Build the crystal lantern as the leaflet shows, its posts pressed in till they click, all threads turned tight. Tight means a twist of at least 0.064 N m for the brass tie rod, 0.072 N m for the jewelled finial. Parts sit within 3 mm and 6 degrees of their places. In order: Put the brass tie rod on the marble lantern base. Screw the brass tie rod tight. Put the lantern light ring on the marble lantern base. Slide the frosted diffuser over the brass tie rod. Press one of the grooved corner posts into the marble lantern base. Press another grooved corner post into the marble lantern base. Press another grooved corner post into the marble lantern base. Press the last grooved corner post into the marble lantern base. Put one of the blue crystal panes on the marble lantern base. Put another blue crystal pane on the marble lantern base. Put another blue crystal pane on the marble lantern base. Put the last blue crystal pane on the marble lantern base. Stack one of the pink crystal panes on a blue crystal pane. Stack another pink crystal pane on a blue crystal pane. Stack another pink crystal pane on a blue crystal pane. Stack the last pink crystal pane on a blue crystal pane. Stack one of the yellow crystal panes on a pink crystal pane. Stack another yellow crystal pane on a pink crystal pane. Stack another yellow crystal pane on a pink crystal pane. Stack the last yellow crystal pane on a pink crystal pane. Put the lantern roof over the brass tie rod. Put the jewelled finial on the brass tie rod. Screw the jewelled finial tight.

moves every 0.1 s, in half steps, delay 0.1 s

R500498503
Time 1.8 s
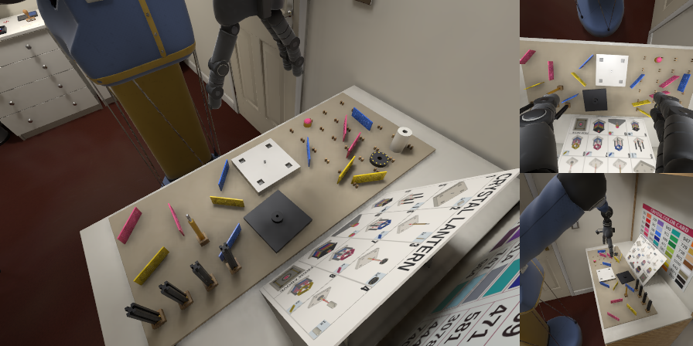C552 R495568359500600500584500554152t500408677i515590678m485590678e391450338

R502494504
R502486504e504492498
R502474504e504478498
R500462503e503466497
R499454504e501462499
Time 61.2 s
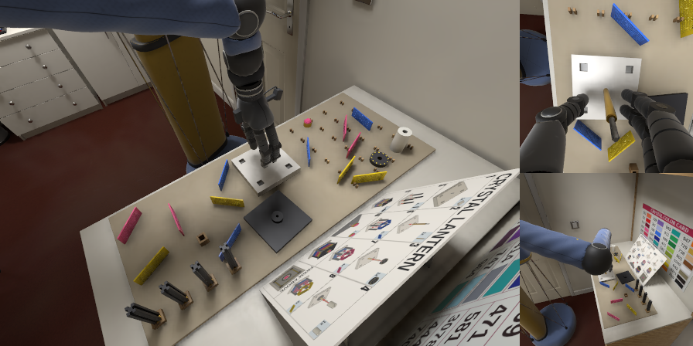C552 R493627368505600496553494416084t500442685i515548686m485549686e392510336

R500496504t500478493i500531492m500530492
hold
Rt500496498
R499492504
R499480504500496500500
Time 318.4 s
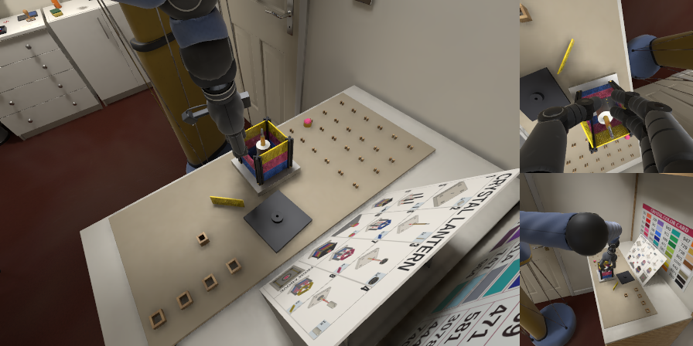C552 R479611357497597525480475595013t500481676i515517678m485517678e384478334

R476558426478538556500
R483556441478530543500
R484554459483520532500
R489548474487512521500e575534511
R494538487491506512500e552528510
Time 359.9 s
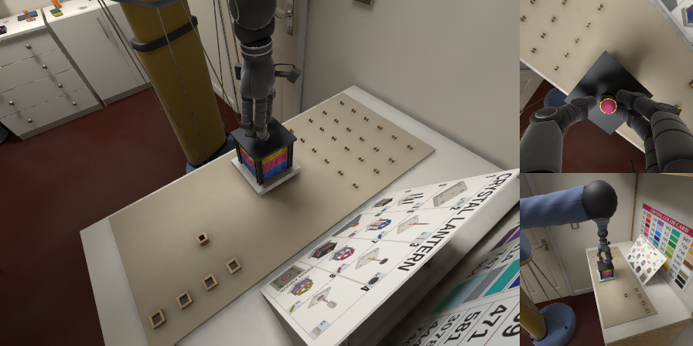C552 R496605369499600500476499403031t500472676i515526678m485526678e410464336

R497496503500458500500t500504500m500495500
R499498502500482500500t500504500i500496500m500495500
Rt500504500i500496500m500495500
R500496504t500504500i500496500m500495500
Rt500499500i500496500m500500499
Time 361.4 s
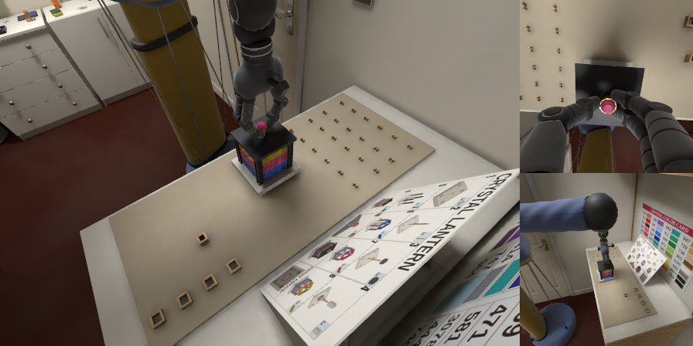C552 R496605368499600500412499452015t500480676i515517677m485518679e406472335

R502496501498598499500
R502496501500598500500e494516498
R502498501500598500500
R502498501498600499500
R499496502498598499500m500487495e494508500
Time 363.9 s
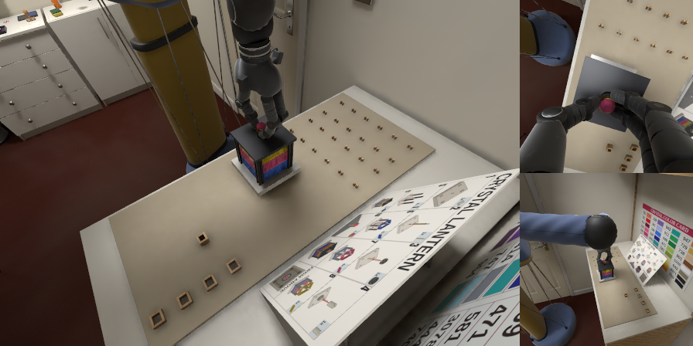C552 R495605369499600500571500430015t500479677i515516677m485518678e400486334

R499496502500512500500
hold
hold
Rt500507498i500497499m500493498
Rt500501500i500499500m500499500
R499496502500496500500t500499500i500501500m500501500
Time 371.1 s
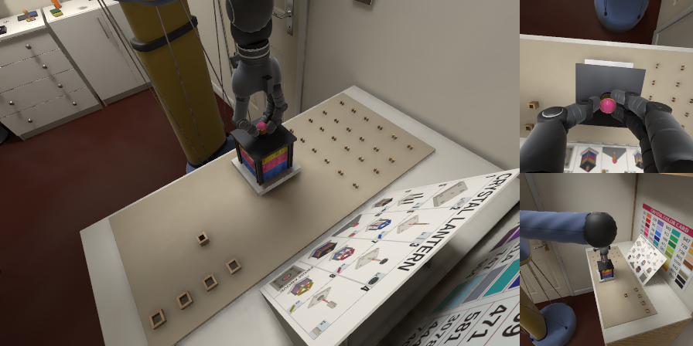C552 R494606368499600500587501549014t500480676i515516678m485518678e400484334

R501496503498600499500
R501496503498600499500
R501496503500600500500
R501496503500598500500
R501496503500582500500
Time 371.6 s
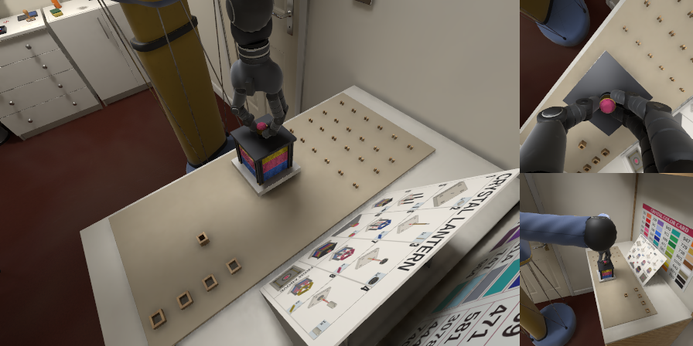C552 R495606368499600500592501461015t500480677i515516677m485518678e399488334

R501496503498562499500
R501496503498538499500
Re509472499
R499496502
Re506474500
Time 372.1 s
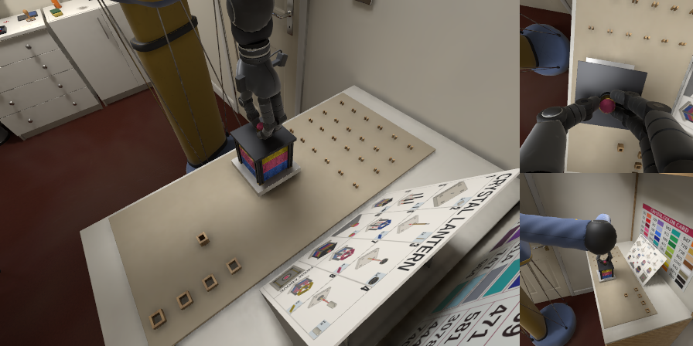C552 R495606369500600500563500422015t500480677i515516677m485517678e399490334

Re506478502
Re504484500
R499496502500500500500
hold
Rt500510496i500494498m500491497
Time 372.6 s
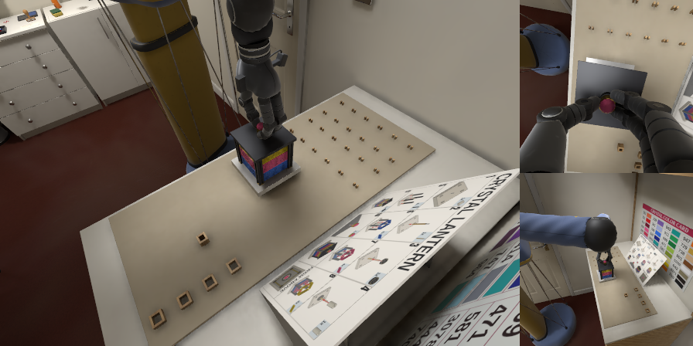C552 R495606369500600500563500422015t500480677i515516677m485517678e400488334

Rt500505498i500497499m500496499
R499496502500498500500t500499500i500501500m500501500
R499496502500496500500t500498500i500502500m500502500
R499496502500494500500t500497500i500503500m500503500
R499496504500480500500t500497500i500504500m500504500
R499496504500462500500t500494500i500508500m500507500
R499498504500438500500t500497500
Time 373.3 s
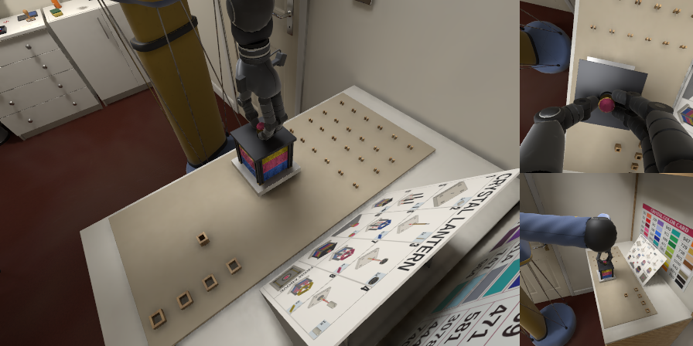C552 R495606368500600500568500427022t500476677i515519678m485520678e399487334

R499498502500416500500
R499496502500404500500
R500496500500402500500e504466500
R500498500500402500500
R500496500498400499500
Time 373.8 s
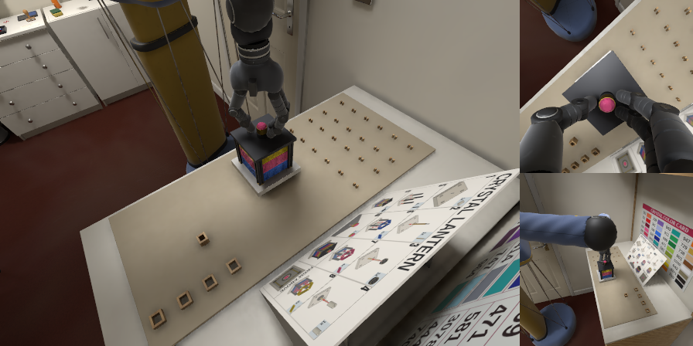C552 R495606368499600500600501492031t500472677i515526678m485526678e400485334

R497498501500402500500e499492502
R500496500500402500500
R502496501500402500500
R502494501500400500500e504486500
R501498503500402500500
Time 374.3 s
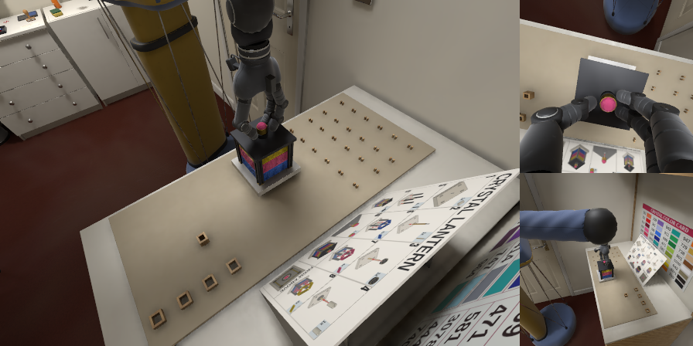C552 R495605367500600500568500574031t500472677i515526678m485526678e401481334

R503496503500402500500
R500500504500402500500e506492502
R503496503500400500500
R503496503500400500500
R500496504500402500500e502488501
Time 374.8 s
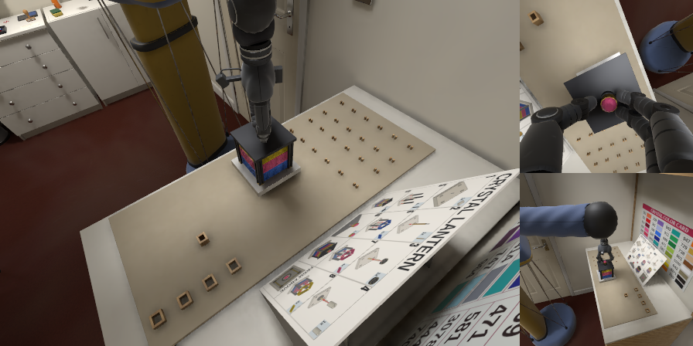C552 R496606367499600500484500599031t500472677i515526678m485526678e403477334

R500496504501402498500
R502496505500400500500e508486501
R502498505500402500500
R502498505500402500500e506484502
R500500506500402500500
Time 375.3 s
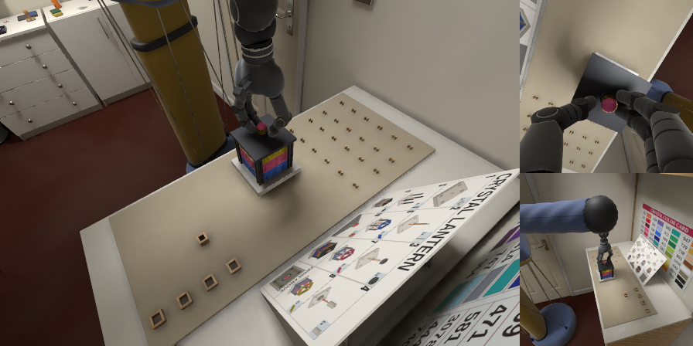C552 R496605367499600500412499548031t500472677i515526678m485526678e406473335

R500494506501402498500
R498494506500400500500e502482501
R498496506500402500500
R500496506500402500500
R498500506500400500500e504490501
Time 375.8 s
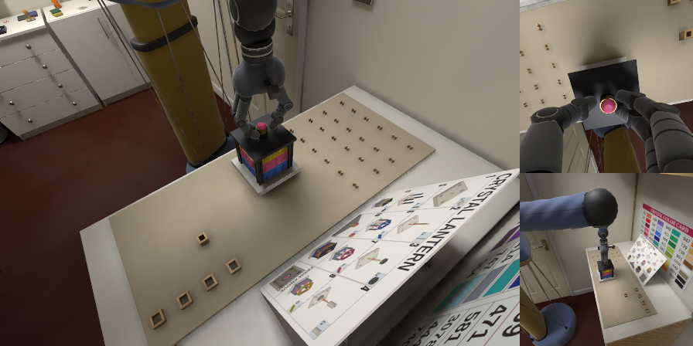C552 R496605368499600500408499461031t500472677i515526678m485526678e408468336

R499498504500402500500
R499496504500402500500e503482503
R498496506500406500500t500506500i500496501m500495500
R496496505500422500500e491518496
R499496504500444500500t500506500i500495500m500495500
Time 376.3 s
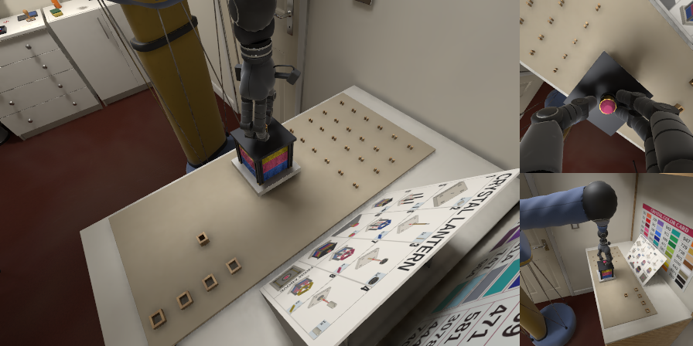C552 R496606369499600499473499404029t500474677i515525678m485526678e409464337

R497498501502470501500t500506500i500494500m500495500
Rt500506500i500494500m500495500
Rt500500499i500495500m500495500
Rt500503499i500499500m500499500
Rt500507497i500496498m500496498
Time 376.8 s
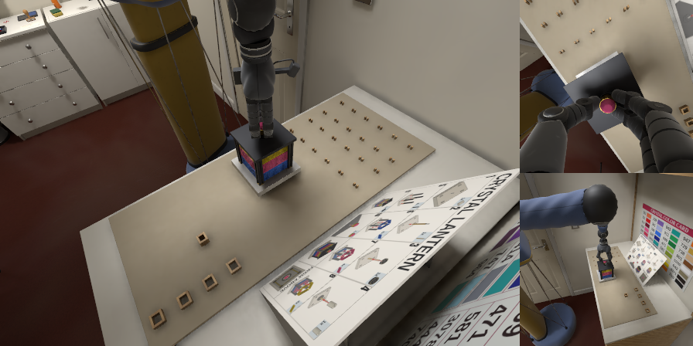C552 R495605369499600500500500400018t500479677i515518679m485519679e408467336

R500498504498508499500t500513496i500493497m500493497
R500498504498530499500t500515494i500491496m500490496
R501496503500556500500t500514495
R502496501500580500500
R502496501500594500500
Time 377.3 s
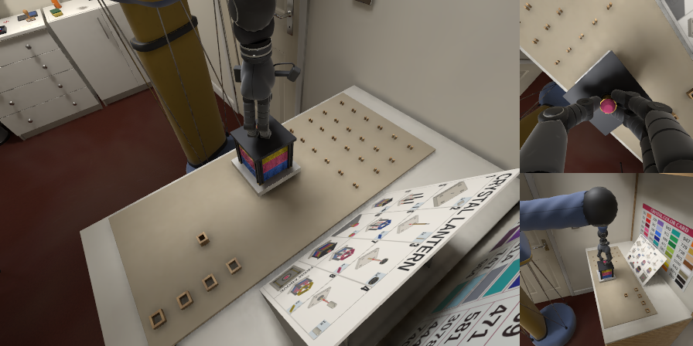C552 R495606369499600500472500404015t500481677i515517678m485519678e408468336

R502496501498598499500e493518497
R502496501498598499500
R502496501500598500500
R502496501500598500500e488516497
R502496501498600499500
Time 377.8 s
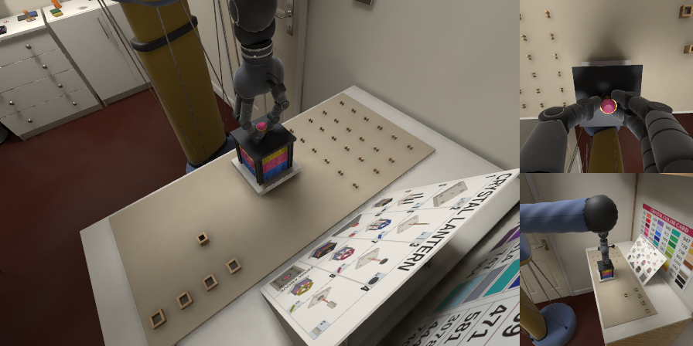C552 R496606368499600500407499462014t500481677i515517678m485519678e405473335

R500496500498600499500
R500496500500600500500e490514498
R500496500500598500500
R499496502499598502500e496506499
R499496502499594502500e496498499
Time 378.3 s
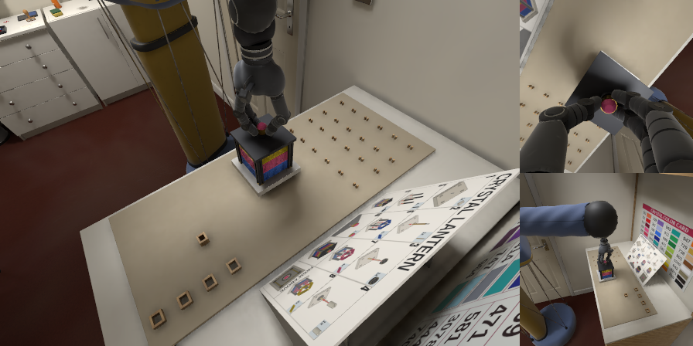C552 R496606367500600500413500550014t500482677i515518678m485520678e404477334

R499496502498592499500
R499496502498594499500e490512498
R499496502498596499500
R499496504500598500500
R499496504500598500500e492514499
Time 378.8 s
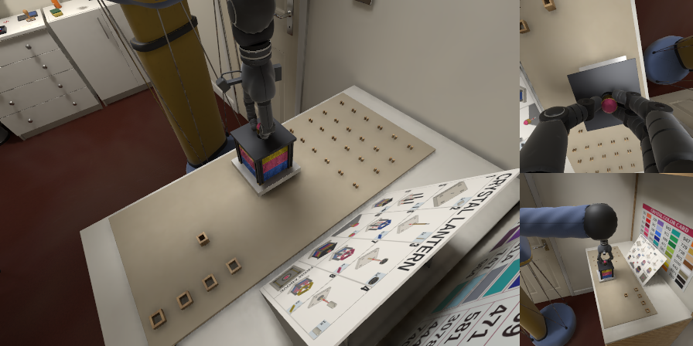C552 R495606367499600500482500598014t500482677i515518678m485520678e403478334

R499496504500600500500
R500496504498598499500
R500496504498598499500e492514499
R500496504500598500500
R502496505500600500500
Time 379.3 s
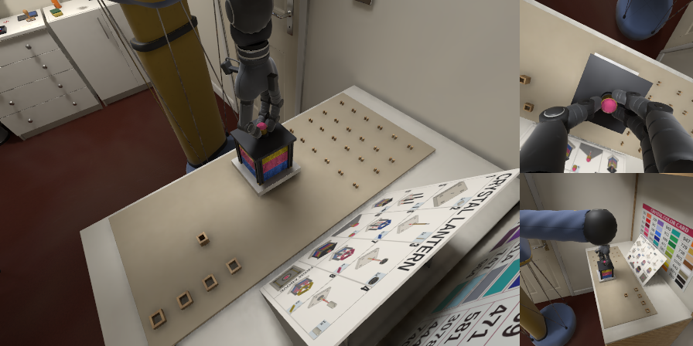C552 R494606367500600500566501575014t500482677i515518678m485519678e401482334

R502496505500600500500e497514501
R500496504500598500500
R503496503498598499500
R503496503498600499500e496510500
R503496503500600500500
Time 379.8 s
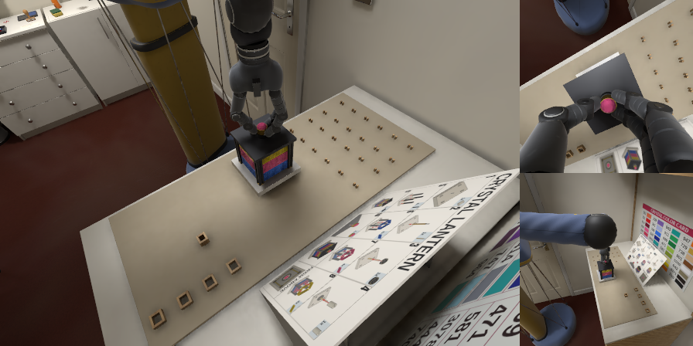C552 R494606368499600500600501495014t500481677i515517678m485518678e400485334

R503496503500600500500
R503496503500592500500e494512500
R501496503498572499500
R501496503498548499500
R501496503500522500500
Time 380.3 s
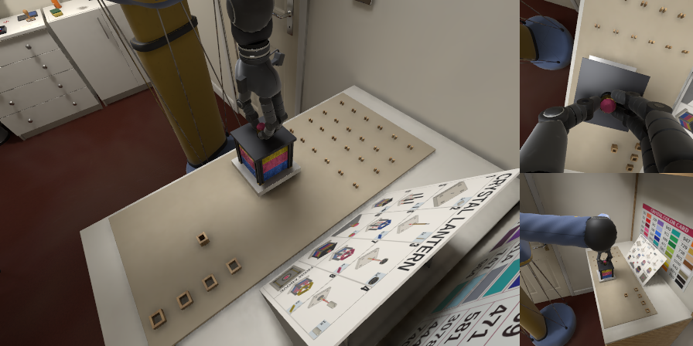C552 R495606369499600500567500426014t500481677i515517678m485518678e400487334

R502496501500506500500
hold
hold
Rt500508497i500495498m500495498
R499496502500496500500t500501500i500499500m500499500
Rt500499500i500501500m500501500
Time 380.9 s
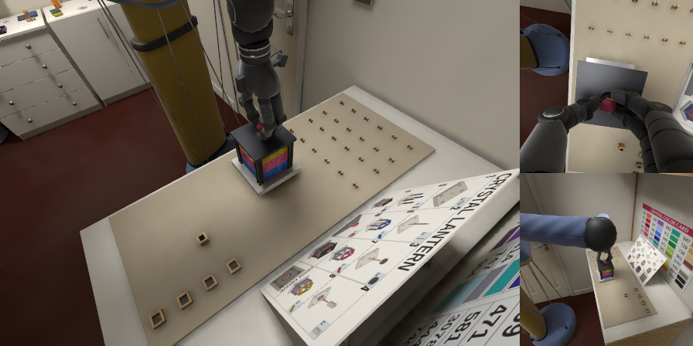C552 R495606369499600500562500422015t500480677i515517678m485518678e400488334

R499496502500492500500t500498500i500503500m500503500
R499496502500474500500t500497500i500504500m500504500e500486500
R499498502500454500500t500494499i500507500m500507500e506466500
R499496502498430499500t500494499i500506500m500505500e508462501
R497496503500410500500
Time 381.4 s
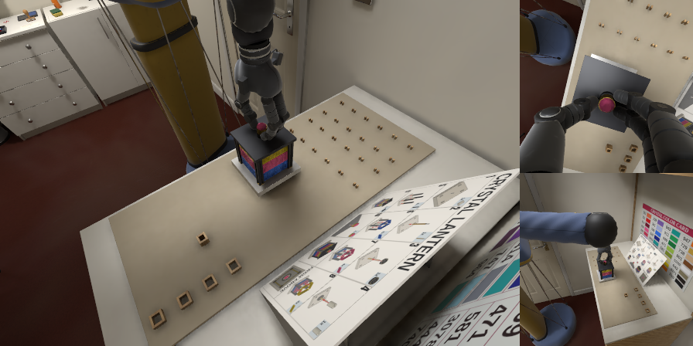C552 R495606368499600500579501439026t500474677i515523678m485524678e401484334

R497496503500402500500t500499500i500502500
R498498499500402500500e497494501
R500498500500402500500
R502496501500400500500e500490500
R502494501500400500500e502484501
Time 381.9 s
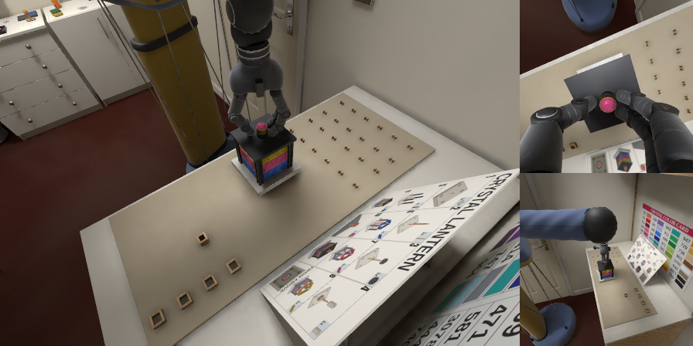C552 R495606368500600500597501524031t500472677i515526678m485526678e401480334

R502498501500402500500
R501498503500404500500e502490501
R501496503500406500500
R501496503500408500500
R501498503500406500500
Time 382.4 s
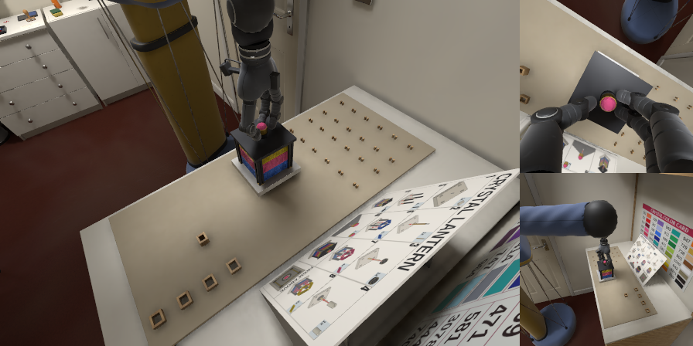C552 R495606367500600500543500590031t500472677i515526678m485526678e403476334

R502496501500402500500
R501498503500402500500
R502498505500402500500
R502496505500400500500e508490501
R502496505500400500500
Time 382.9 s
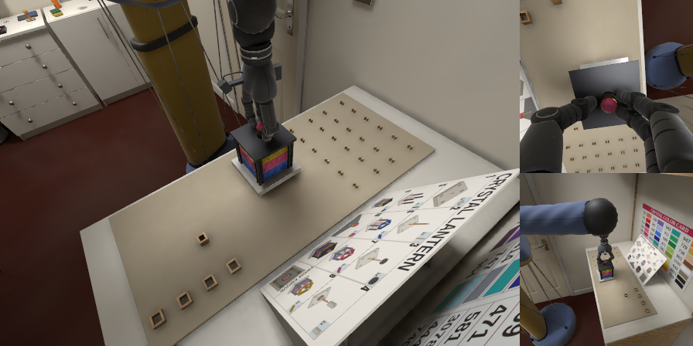C552 R496606367499600500457500590031t500472677i515526678m485526678e404475335

R502496505500400500500e504486501
R500500506500400500500
R502496505501402498500e501486503
R500496506500402500500
R500496506500400500500
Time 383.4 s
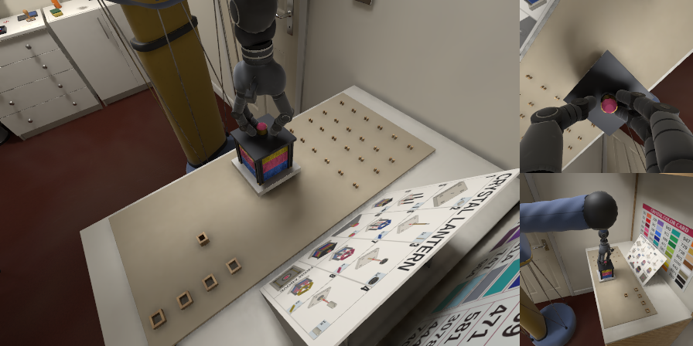C552 R496606368499600500402500521031t500472677i515526678m485526678e406471335

R500496506500400500500e504484501
R498498506500402500500
R498496506500402500500
R498498506500400500500e504486501
R499496504500402500500
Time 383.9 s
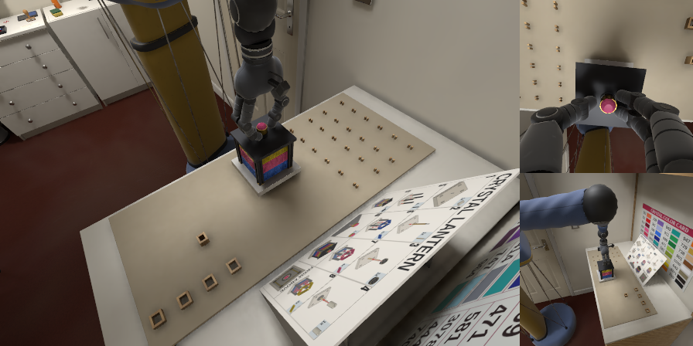C552 R496606368499600500423499436031t500472677i515526678m485526678e409467336

R498496506500400500500e505480504
R496498505502408501500t500505500i500495500m500495500
R497496503500424500500e485522494
R499496504500446500500t500505500m500495500e477542488
R497498501500472500500t500505500i500495500m500495500
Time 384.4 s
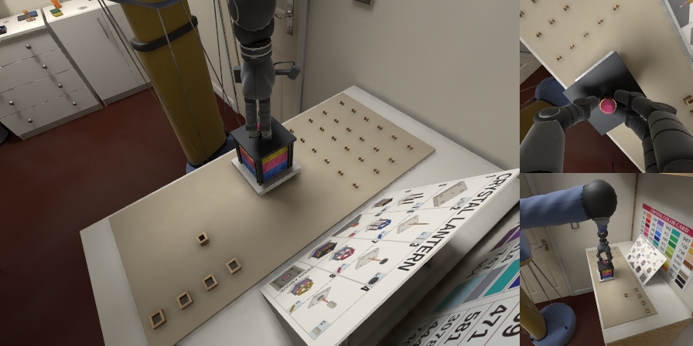C552 R495605369499600499492499400023t500476677i515522678m485522678e409464337

Rt500505500i500495500m500495500
Rt500501500i500495500m500501500
R502496505500500500500i500499500
R500498504t500506498i500498499m500496499
R500498504500508500500t500510496i500494497m500491497e489518496
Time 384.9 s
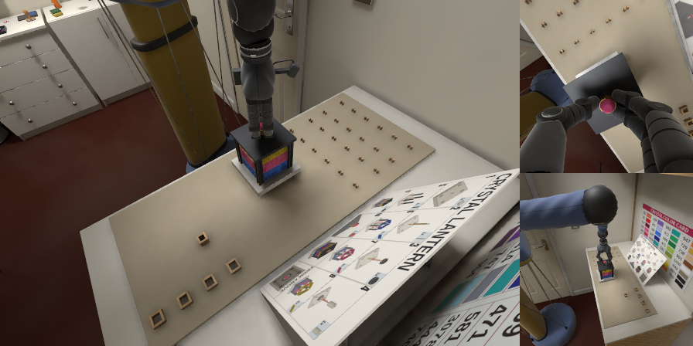C552 R495606369499600500500500400019t500478677i515518678m485521678e408467336

R501498503500534500500t500513495i500491496m500488496e485530494
R501498503500560500500
R501496503500582500500
R501496503498594499500e494516498
R502496501498598499500
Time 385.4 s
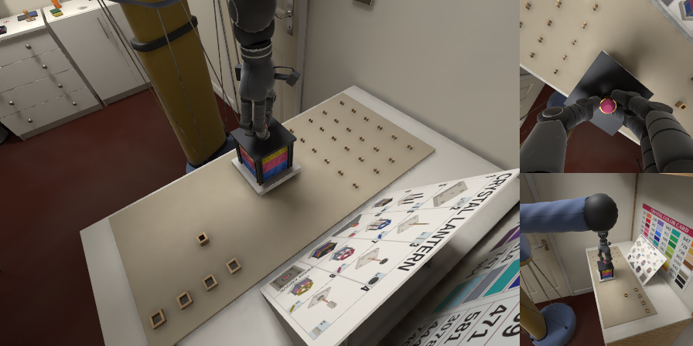C552 R496606369499600500454500411015t500480676i515517677m485518678e406472335

R504496501498598499500
R502496501500600500500e490518498
R502496501500600500500
R502496501500598500500
R502496501498596499500e496508499
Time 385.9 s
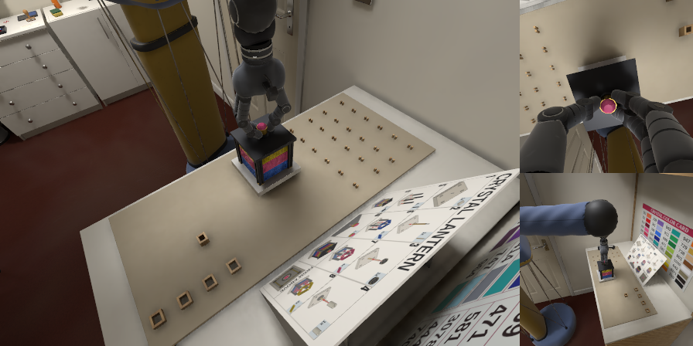C552 R496606368499600500402499482015t500481676i515517677m485519678e404476335

R500496500498592499500e502494501
R500496500500594500500
R500496500500598500500
R500496500500600500500e492514499
R499496502498600499500
